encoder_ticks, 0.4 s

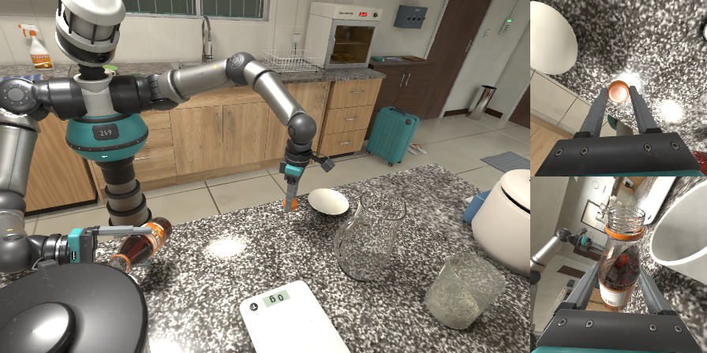R joints 38 18 -27 81 -79 64 5, 494 56 107, 15 98 -15, 34 -19 -92, 64. L joints -50 133 17 65 134 -69 -144, 449 446 88, 1 0 -100, 70 -71 1, 39. Torso joints 219. Camera 966 82 599, -73 39 -57, 42 90 8
2484,2254,1744,2972,1153,2771,2101,64,1480,3559,2240,2783,3572,1265,413,39,219

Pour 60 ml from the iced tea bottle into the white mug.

2484,2253,1744,2970,1157,2771,2104,58,1481,3559,2240,2784,3572,1265,414,33,220
